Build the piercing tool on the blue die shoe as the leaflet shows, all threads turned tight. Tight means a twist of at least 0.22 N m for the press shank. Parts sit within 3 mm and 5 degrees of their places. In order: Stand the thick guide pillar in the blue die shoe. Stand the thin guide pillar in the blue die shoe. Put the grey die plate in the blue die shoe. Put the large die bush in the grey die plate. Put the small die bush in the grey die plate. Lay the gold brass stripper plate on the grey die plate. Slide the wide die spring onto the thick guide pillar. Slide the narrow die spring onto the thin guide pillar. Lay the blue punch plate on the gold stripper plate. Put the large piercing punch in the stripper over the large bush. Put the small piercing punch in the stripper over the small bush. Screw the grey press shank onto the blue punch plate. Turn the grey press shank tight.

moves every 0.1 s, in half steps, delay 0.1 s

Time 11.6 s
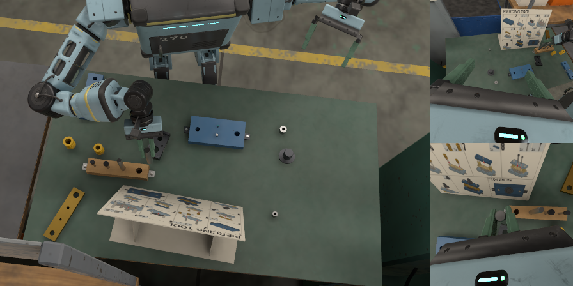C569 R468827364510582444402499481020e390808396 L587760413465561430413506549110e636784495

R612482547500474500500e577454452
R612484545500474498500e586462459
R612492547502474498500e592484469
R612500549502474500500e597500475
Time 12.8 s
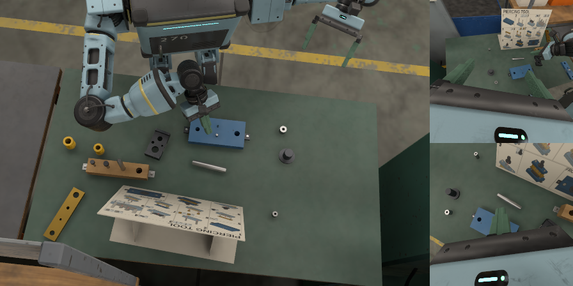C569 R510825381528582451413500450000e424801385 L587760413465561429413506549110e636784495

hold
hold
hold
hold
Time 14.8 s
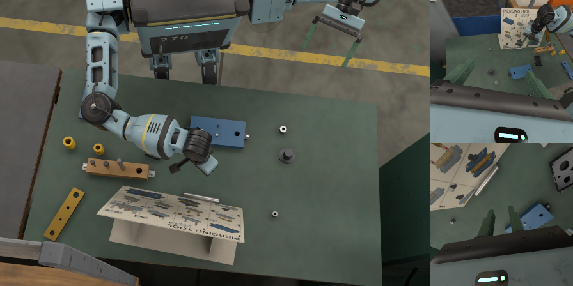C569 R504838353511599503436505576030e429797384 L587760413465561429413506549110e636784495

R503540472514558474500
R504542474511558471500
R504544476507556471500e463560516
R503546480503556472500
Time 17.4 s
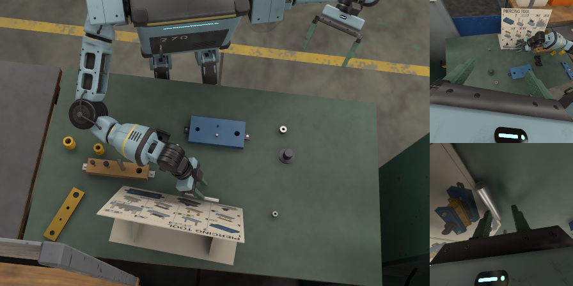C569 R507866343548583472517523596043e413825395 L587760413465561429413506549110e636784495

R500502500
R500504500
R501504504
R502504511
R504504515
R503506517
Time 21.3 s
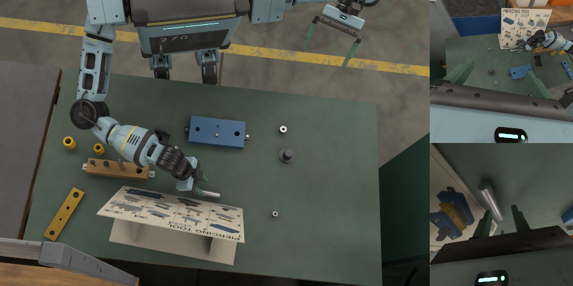C569 R508866346550585482517511598043e414826395 L587760413464561429413506549110e636784495

R502494511
R501492504
R499492492
R497496481
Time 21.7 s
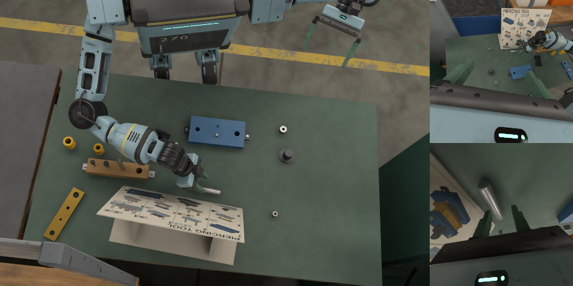C569 R508865349550585482517511598043e413825395 L587760413464561429413506549110e636784495

R497500479
R497504481
hold
R499500496
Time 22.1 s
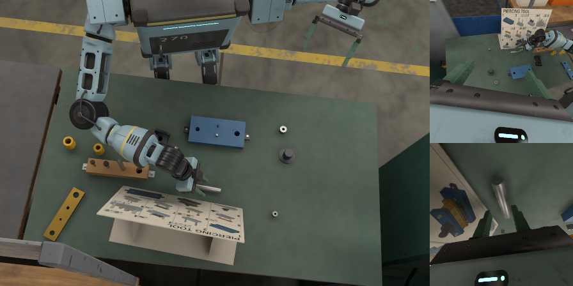C569 R507865345550585482517510598043e414824394 L588760413465561429413506549110e636784495

hold
hold
hold
R499502504504500501500
R501504506508500499500
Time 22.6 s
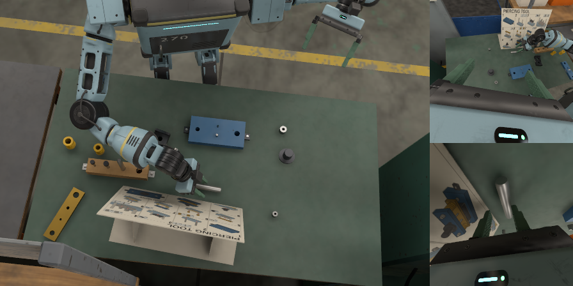C569 R507865344550585482517510598043e414824394 L587760413465561429413506549110e636784495

R503504507511500498500
R503506509511500498500
R501508508509500497500
R499514506508500499500
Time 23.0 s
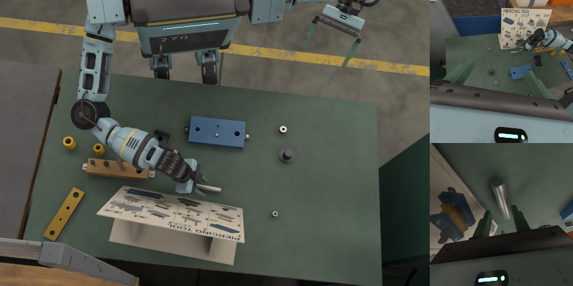C569 R507866346551585488517503598043e415825394 L588760413465561429413506549110e636784495

R500516502
R502514502
R500510500
hold
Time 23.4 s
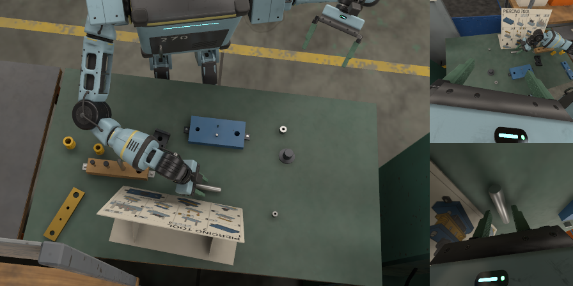C569 R507869347551585491517500598043e416826395 L588760413465561429413506549110e636784495

R500500500
hold
R500500500500500500460
R500500500500500500460
R500500500500500500463
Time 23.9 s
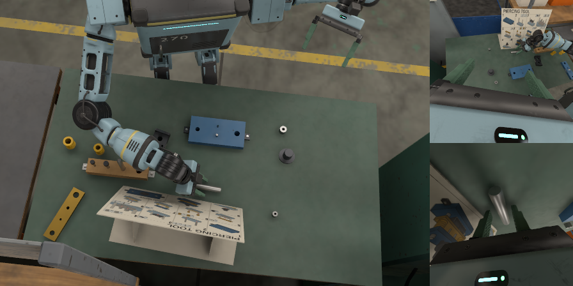C569 R507870346551585491517500598029e416826395 L588760413465561429413506549110e636784495

hold
hold
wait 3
R500478500
R500456500
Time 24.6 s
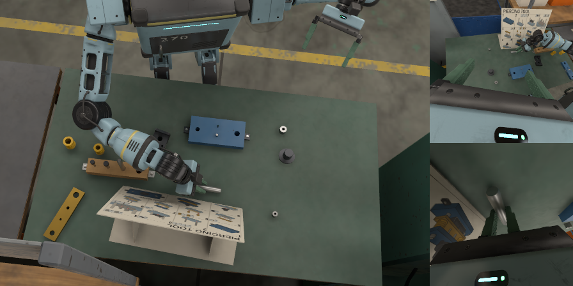C569 R507870347551585491517500598019e416826395 L588760413465561429413506549110e636784495

R500444502499492504500
R501446506501480508500
R504452513501462516500
R503460521500448524500
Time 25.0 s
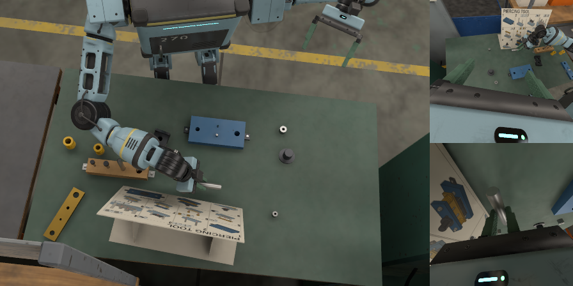C569 R507858347548588497507500600019e419818391 L587760413465561429413506549110e636784495

R506466527497442528500
R507468532493440529500
R509470532489440529500
R509474532488442526500
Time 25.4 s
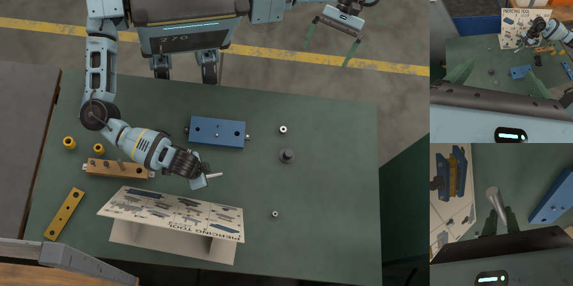C569 R508851353526596510463500593019e430808386 L588760413465561430413506549110e636784495

R511478532484442524500
R513480533482440523500
R515480533480440521500
R515480531477442516500
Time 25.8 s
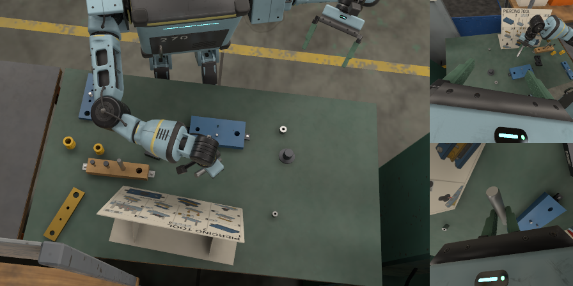C569 R511847360504600505426500567019e438800385 L587760413465561430413506549110e636784495

R517482531475442514500
R517484531474442512500
R519486532472440510500
R523486532473440506500
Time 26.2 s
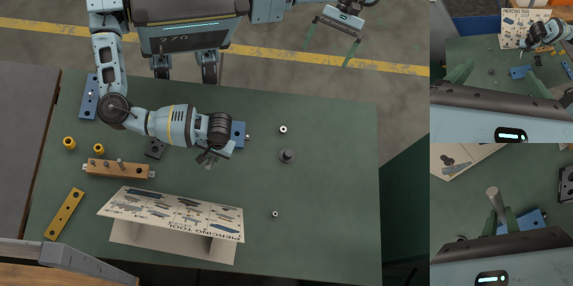C569 R515843367496599484404500528019e441796385 L588760413464561430413506549110e636784495

R525486531473442502500
R525490531472442499500
R527492533470442495500
R529492535473442493500
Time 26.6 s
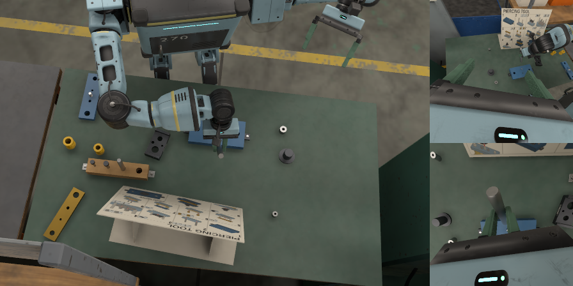C569 R520841374506593463401500483019e440793384 L588760413464561430413506549110e636784495

R531492535473440490500
R530496537474440486500
R530498539476442484500e468504497
R530502539479442482500e464508498
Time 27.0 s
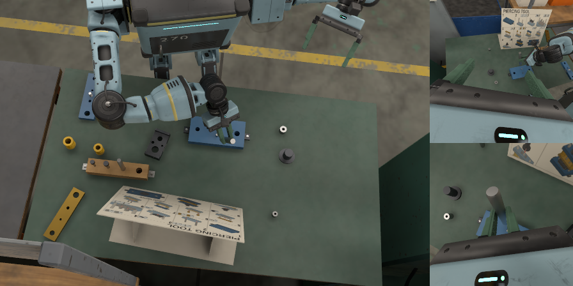C569 R527840382533583454419500441019e434793384 L588760413464561430413506549110e636784495

R532506540481440479500e457518501
R530510541484440475500e451526502
R526518539486442473500e448532506
R521524534488444474500e450532508
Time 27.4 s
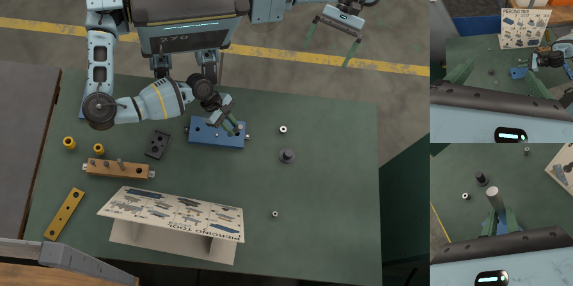C569 R534842391564569466453500412019e425798384 L588760413464561430413505549110e636784495

R515522523491452478500
R508522513497464483500
R505514507500476488500
R502510502499484492500e485512504
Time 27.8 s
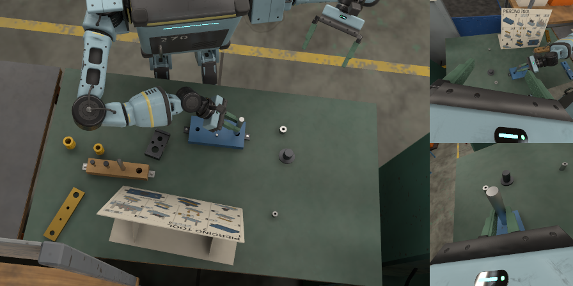C569 R537847396582556487484500401019e418802386 L587760413464561429413506549110e636784495

hold
R498500500500498498500
hold
hold
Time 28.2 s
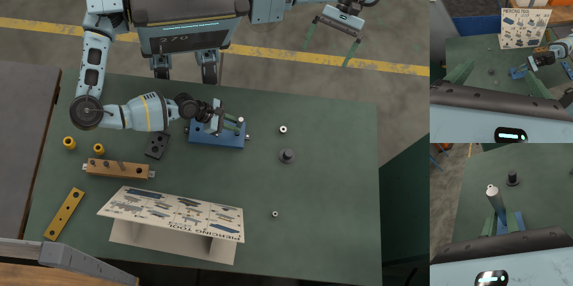C569 R537848396584554492490500401019e417803386 L587760413465561429413506549110e636784495

hold
R502506498500500498500
R504512501
R502512500
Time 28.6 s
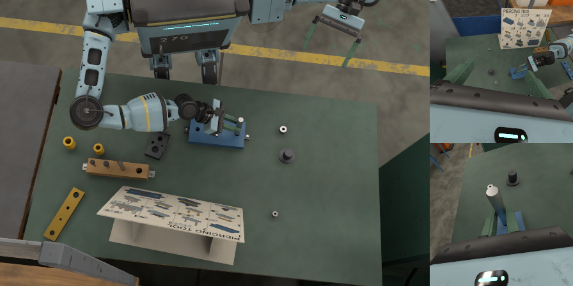C569 R537849396584553492490501401019e417805386 L588760413465561429413506549110e636784495

R500508500
R500510500
R500510500
R500504500498500498500
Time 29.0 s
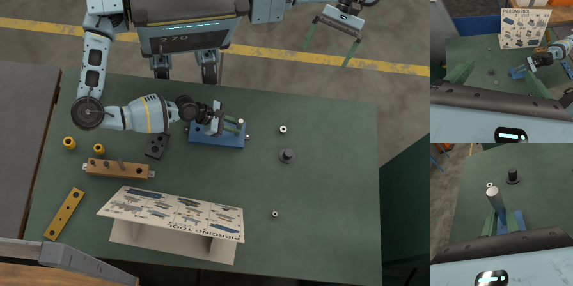C569 R537852396584553492490501401019e417807387 L587760413465561429413506549110e636784495

R500500500
hold
hold
R500512500
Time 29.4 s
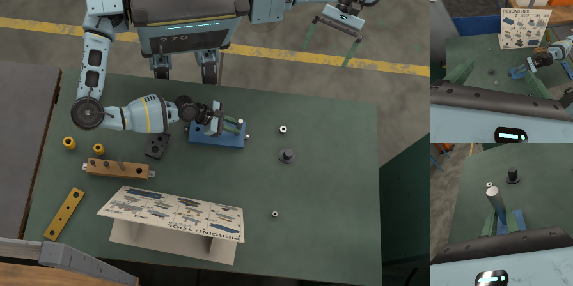C569 R537852396584553492490500401019e417807387 L588760413465561429413506549110e636784495

R500526500e496536512
R500524498e496536513
R500512498
R500504500
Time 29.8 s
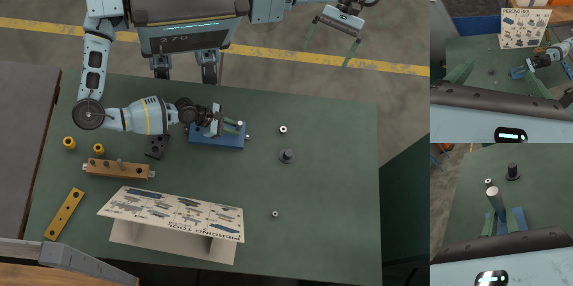C569 R537856396585553492490500400019e416813389 L587760413465561429413506549110e636784495

hold
hold
hold
R500500500
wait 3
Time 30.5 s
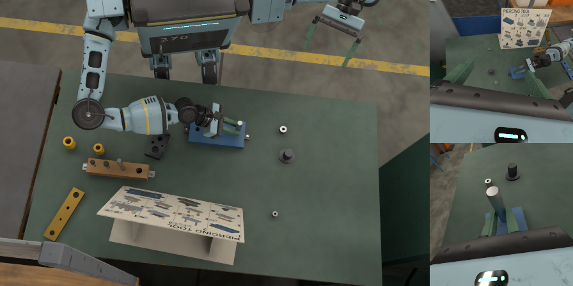C569 R537856396585552492490500401019e416813389 L587760413465561430413506549110e636784495

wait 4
R500500500500500500516
hold
hold
hold
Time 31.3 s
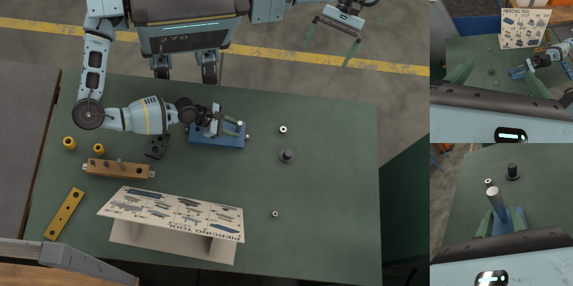C569 R537856396585552491490500401035e416813389 L587760413465561429413506549110e636784495

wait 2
R498478500500504502503
R490454498501508504500
R459438501503520507500e472476497
R424436506502534511500e453480502
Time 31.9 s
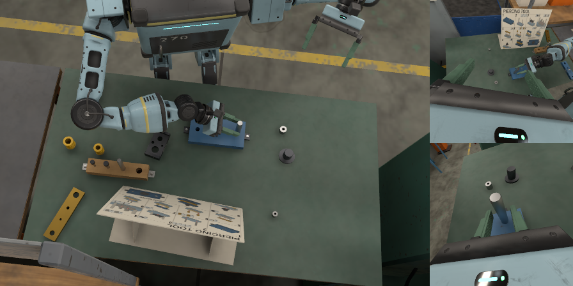C569 R535850396583554488485500401038e413810388 L588760413464561429413506549110e636784495

R399442508504542513500e446480507
R391450498506544515500e446474507
R399454463506548515500e453462504
R410458429508550515500e459454503
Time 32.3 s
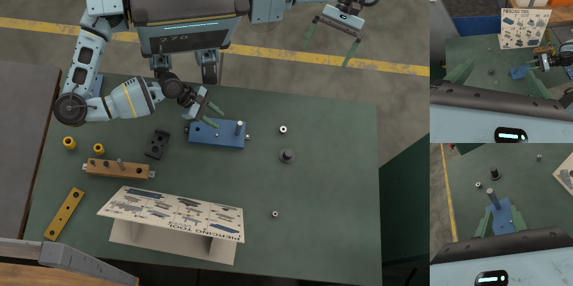C569 R514837396570563466455501411038e401804390 L587760413464561429413506549110e636784495

R410464418510548514500e454452509
R402470421510544512500e442456517
R392476430509540510500e433464527
R386480439509538510500e429468535
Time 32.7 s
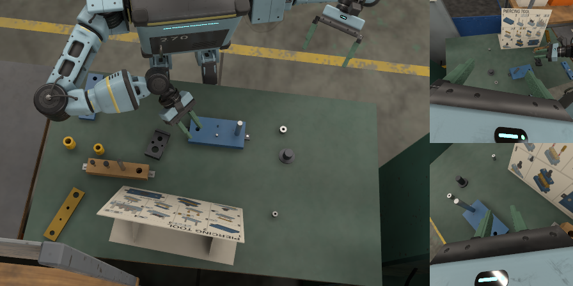C569 R493830379549571449427500431038e388794394 L588760413464561430413505549110e636784495

R385484449511538508500e428472543
R382486456511538508500e429476547
R378490468511540508500e431478551
R374496475513542506500e436484556
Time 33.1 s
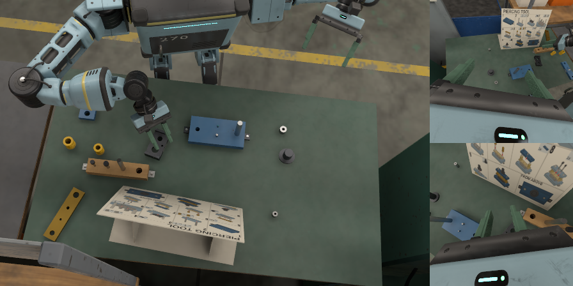C569 R470826370531577444413500451038e376790401 L588760413464561429413506549110e636784495

R378504478513544506500e445488554
R388516476513544504500e458494546
R420526469512536504500
R451530466510528504500
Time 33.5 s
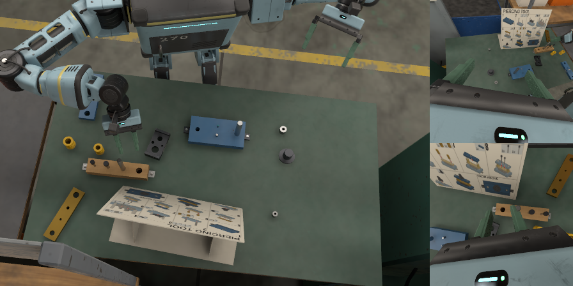C569 R442828363508584446401500485038e363788414 L587760413464561429413506549110e636784495

R478530476506518501500
R491524490502510500500
R496512497
hold
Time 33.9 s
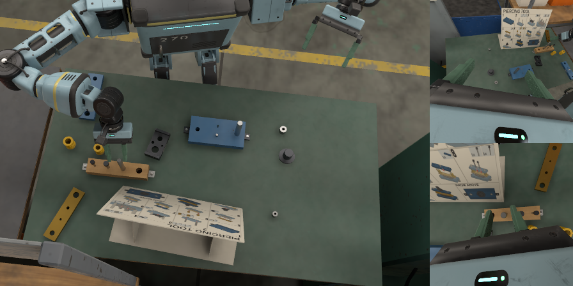C569 R437834359501586449400500497038e364790413 L588760413465561430413506549110e636784495

R500500500
hold
hold
R502520500502500500500
R502540500
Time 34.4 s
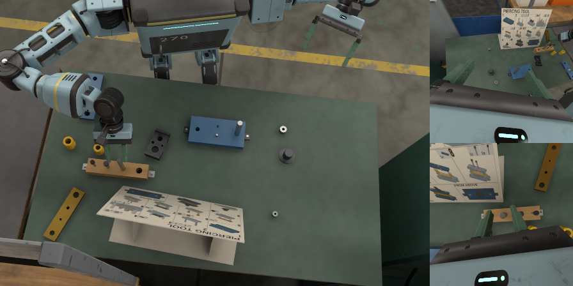C569 R437835359501586449400499497038e364790413 L588760413465561429413506549110e636784495

R500548500
R500546500
R500538500
R500528502
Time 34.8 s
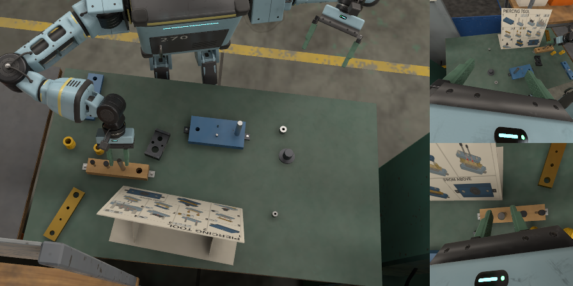C569 R437844359501586449400499497038e364793413 L587760413465561430413506549110e636784495

R500516502
hold
hold
hold
R500500500500500500462
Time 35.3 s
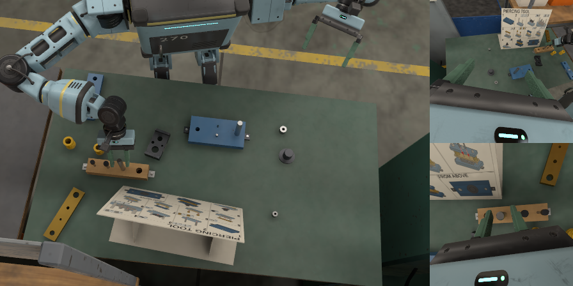C569 R437847359501586449400499497038e364795414 L588760413465561429413506549110e636784495

hold
hold
hold
hold
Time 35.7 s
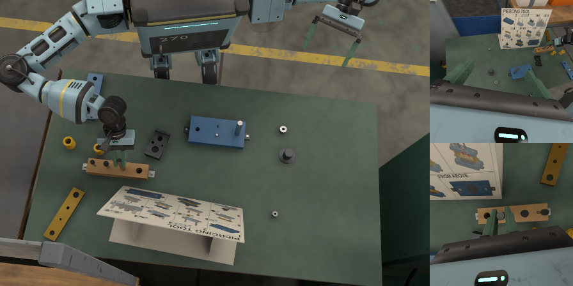C569 R437847359501586449400499497015e364795414 L587760413465561429413506549110e636784495

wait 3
R500478500
R502452500
R508434503500498500500e501470494
R520430511500492500500e504468490
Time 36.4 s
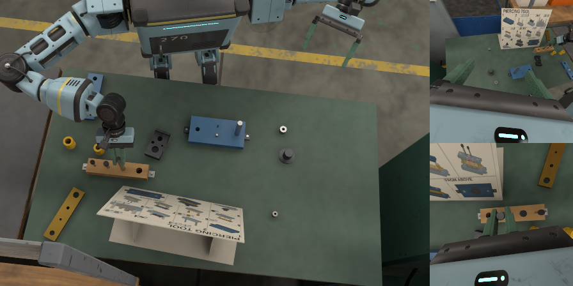C569 R438841360501586449400500497015e364793413 L587760413465561429413506549110e636784495

R552438531500486500500e521476473
R585454548500480500500e540486454
R602472559498478500500e560494441
R608486560500478500500e573498437
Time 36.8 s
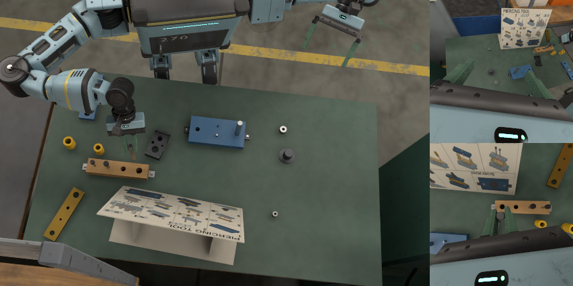C569 R454828369508586449401499483015e373788404 L587760413465561429413506549110e636784495

R610500559500476500500e588502435
R612504557500476500500e600504437
R608514560502478500500e602510444
R605514564500478498500e605510454
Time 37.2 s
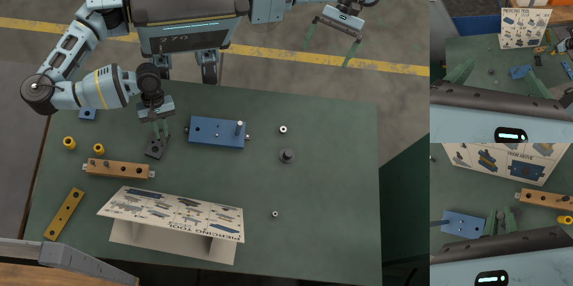C569 R478829382516586452406499466015e394789390 L587760413465562430413506549110e636784495

R600522567500478498500e605516465
R593528564500478500500e604520474
R573530550500482500500e582520485
R551530535500486498500
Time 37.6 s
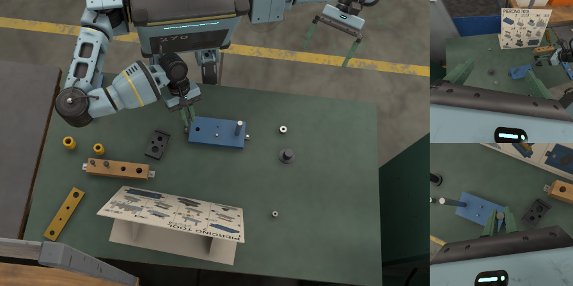C569 R497835395524586455412499452015e416793385 L588760413465561430413506549110e636784495

R529526519500492498500
R515518509500494500500
R506510503
hold
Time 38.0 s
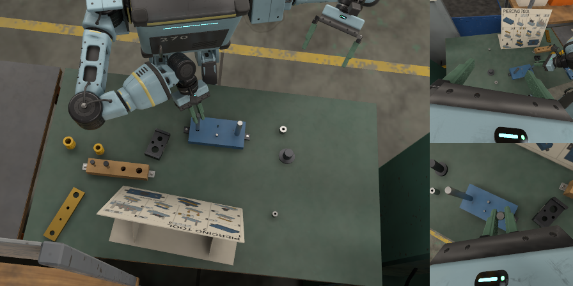C569 R502839398526586456415500448015e420796384 L587760413465561430413506549110e636784495

hold
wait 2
R498506502
R497512504
R499514504
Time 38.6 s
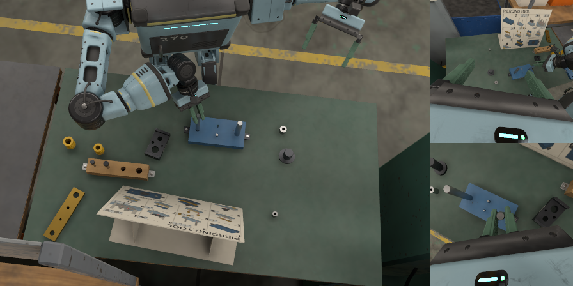C569 R502841398526586456415500448015e420797385 L588760413465561429413506549110e636784495

R500510502
R500508500
R500508500
R500506500
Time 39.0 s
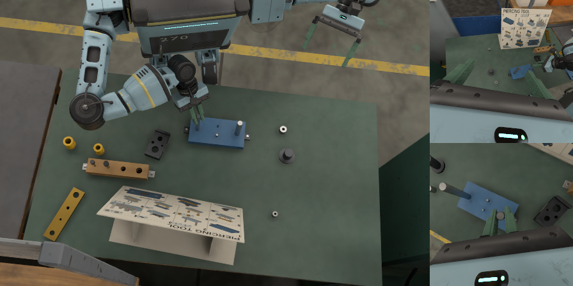C569 R502843398527586456415500448015e420798385 L588760413465561429413506549110e636784495

hold
hold
R500512500
R500526500
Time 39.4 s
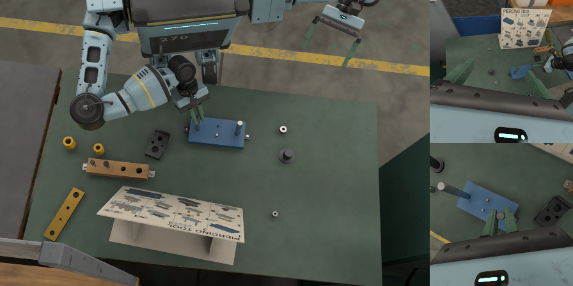C569 R502844398527586456415500448015e420799385 L587760413465561429413506549110e636784495

R500524500
R500512500
R500506500
hold
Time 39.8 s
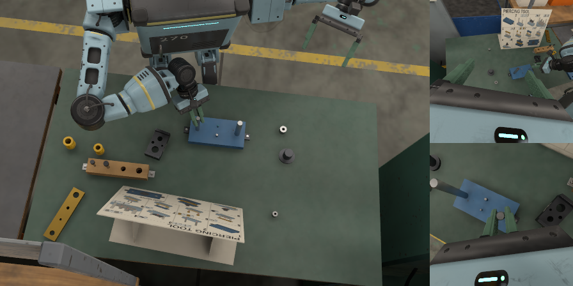C569 R502847398527586456415499448015e419801385 L587760414465561429413506549110e636784495

hold
R500500500500500500500
hold
hold
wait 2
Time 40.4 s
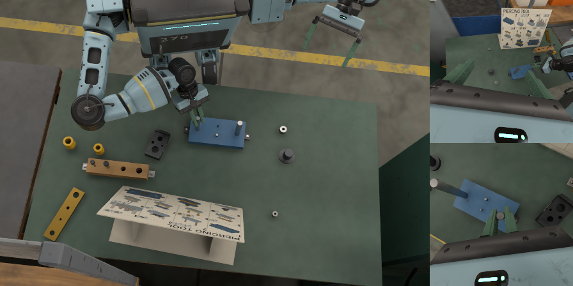C569 R502847398527586456415499448015e420801385 L588760413465561429413506549110e636784495

hold
hold
hold
R500500500500500500516
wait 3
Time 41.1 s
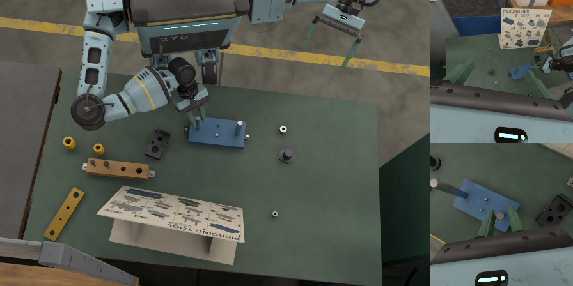C569 R502847398527586456415499448031e420801385 L587760413465561429413506549110e636784495

hold
hold
R498480500502502500540
R496458499506508503540
R483434495513524506533e511456492
